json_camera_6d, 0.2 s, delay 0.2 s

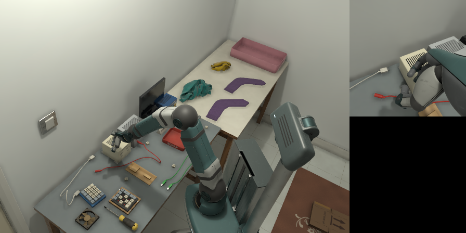R -328 167 1593, -55 76 33, -16 -49 86, 12, tips 18 28 107, 17 66 108, 7 43 74. Base. Camera 1388, 10 -73 -68
{"arm": {"position": [-0.328, 0.167, 1.593], "rotation": [-0.817, -0.422, -0.393, -0.161, -0.487, 0.858], "gripper": 0.012, "thumb": [0.018, 0.028, 0.107], "index": [0.017, 0.066, 0.108], "middle": [0.007, 0.043, 0.074]}, "base": [0.000, 0.000, 0.000]}

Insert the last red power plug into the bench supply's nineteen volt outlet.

{"arm": {"position": [-0.366, 0.242, 1.620], "rotation": [-0.762, -0.332, -0.556, -0.298, -0.583, 0.756], "gripper": 0.013, "thumb": [0.018, 0.027, 0.107], "index": [0.017, 0.066, 0.108], "middle": [0.007, 0.043, 0.073]}, "base": [0.000, 0.000, 0.000]}
